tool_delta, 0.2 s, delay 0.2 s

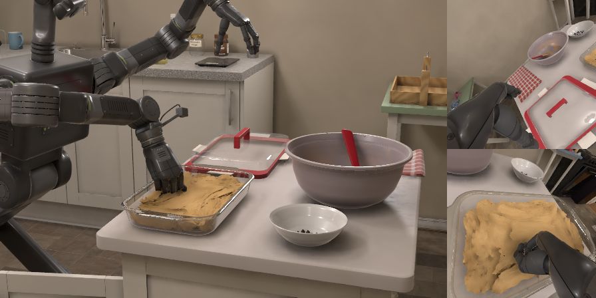R -126 561 1521, 8 95 30, 49 23 -84, 0, tips 34 67 98, 21 42 63, 5 40 63, -10 38 59, -22 37 54. L 34 253 1951, 0 100 0, -89 0 45, 96, tips 15 12 123, 21 -106 124, 4 -106 125, -13 -107 122, -28 -104 102. Base. Camera 573, 0 28 96, 100 0 0

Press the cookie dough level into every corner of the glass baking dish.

R504493515504499501500t500499504i500500500m500502502r500500500 L500498500500500500500 B500500500
